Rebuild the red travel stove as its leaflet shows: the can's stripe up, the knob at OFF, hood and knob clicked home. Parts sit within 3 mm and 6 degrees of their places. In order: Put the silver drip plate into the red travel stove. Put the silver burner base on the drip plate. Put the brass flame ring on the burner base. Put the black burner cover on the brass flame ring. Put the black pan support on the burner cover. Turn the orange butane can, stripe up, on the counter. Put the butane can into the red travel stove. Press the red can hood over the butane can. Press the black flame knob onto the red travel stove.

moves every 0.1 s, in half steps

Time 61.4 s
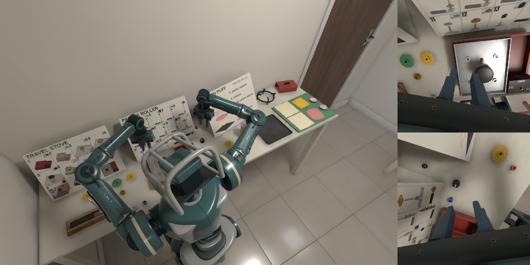C549 R497727457500600500588500452035e567697438 L418727416500600500599500512026e385674351

B502476489
B502475488
B502474488
B502472487
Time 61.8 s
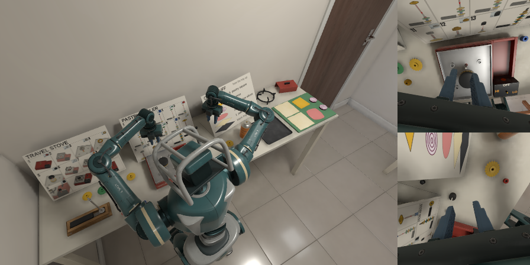C549 R509727464500600500586500449035e579697443 L429727426500600500600500508026e394674362

B502471487
B502469486
B502468485
B502467484
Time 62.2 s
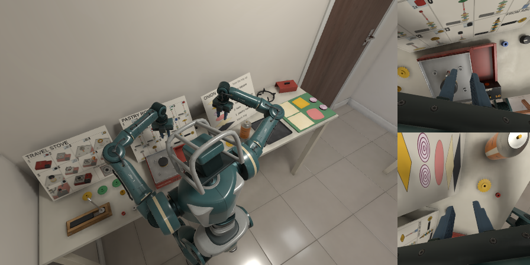C549 R527727472500600500584500445035e594697447 L444727438500600500600500504026e405674374

B503466484
B503465484
B502464484
B502463483
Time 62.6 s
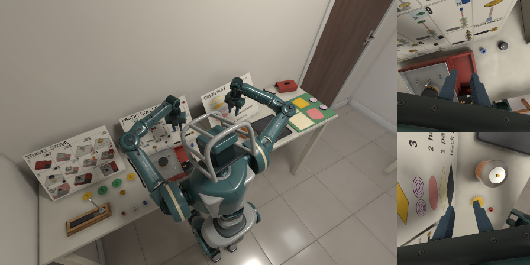C549 R543727479500600500581500441035e611697452 L459727449500600500600500500026e419674388

B503462483
B503461482
B503461482
B502460481
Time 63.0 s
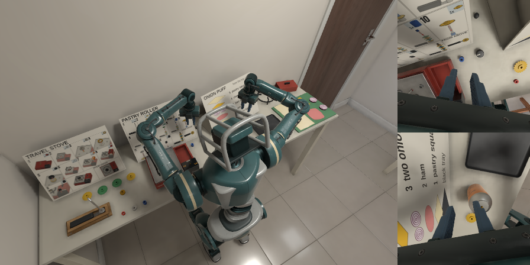C549 R566727488500600500577500437035e630697457 L480727463500600500600500494026e435674403

B502460481
B503459481
B503459482
L500500500 B503459481
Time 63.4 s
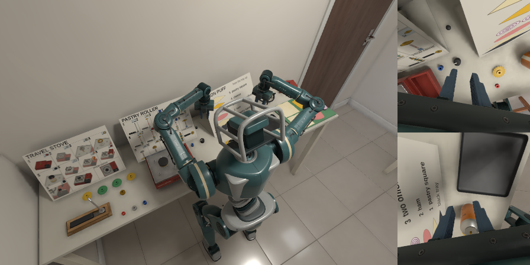C549 R588727495500600500574500432035e650697460 L501727474500600500599500488026e452674418

B503459481
B503459481
B502459481
B502459481
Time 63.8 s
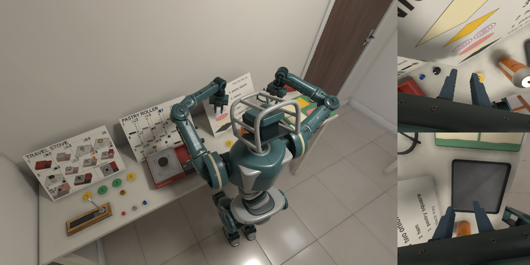C549 R608727500500600500570500429035e671697462 L520727484500600500599500483026e471674431

B503459481
B503460482
B503460482
B503461482
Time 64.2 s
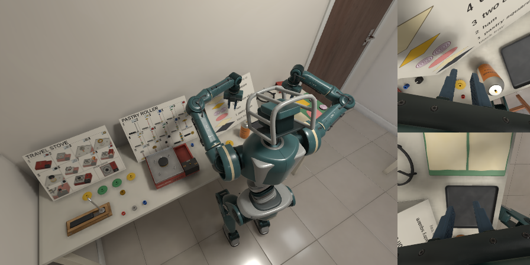C549 R633727505500600500566500425035e691697463 L545727494500600500597500477026e490674444

B503461482
B502462482
B502462482
B502463483
